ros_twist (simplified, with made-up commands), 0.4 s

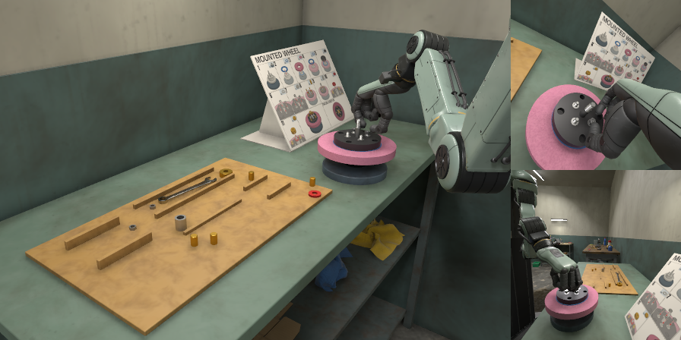R 627 -309 112, 5 1 -100, 99 -14 5, 10, tips 22 36 128, 23 77 131, 8 52 89, -13 48 80. Base. Camera -116 556 493, 75 -52 -41, -57 -83 0

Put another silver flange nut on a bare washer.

twist: {linear: {x: 0.007, y: 0.103, z: 0.089}, angular: {x: 0.01, y: 0.01, z: -0.06}}
gripper: {position: 0.011}
thumb: {thumb_x: 0.000, thumb_y: 0.000, thumb_z: 0.000}
index: {index_x: 0.000, index_y: 0.000, index_z: 0.000}
middle: {middle_x: 0.000, middle_y: 0.000, middle_z: 0.000}
ring: {ring_x: 0.000, ring_y: 0.000, ring_z: 0.000}
cmd_vel: {linear: {x: 0.000, y: 0.000}, angular: {z: 0.000}}
